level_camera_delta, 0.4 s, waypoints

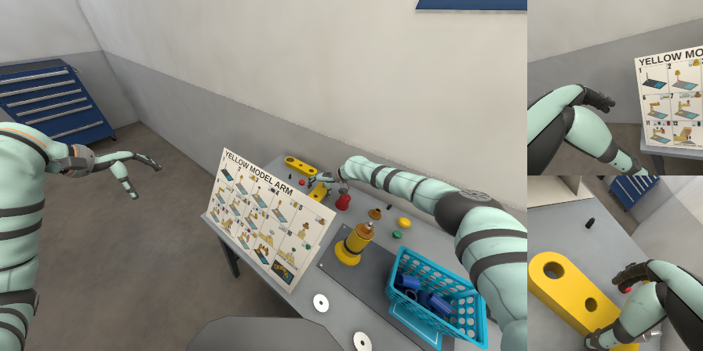R 235 573 496, 0 100 0, -75 0 66, 71, tips 13 -2 104, 20 81 105, 5 82 105. L -297 321 311, 42 91 -5, -11 0 -99, 81, tips 13 10 103, 18 -89 104, 3 -90 105. Base. Head 2 40. Camera 630, 0 70 72, 100 0 0

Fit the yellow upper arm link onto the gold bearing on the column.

R500535501500500500491t500504501i500495501m500496500 L500500500i500500500 B500500500
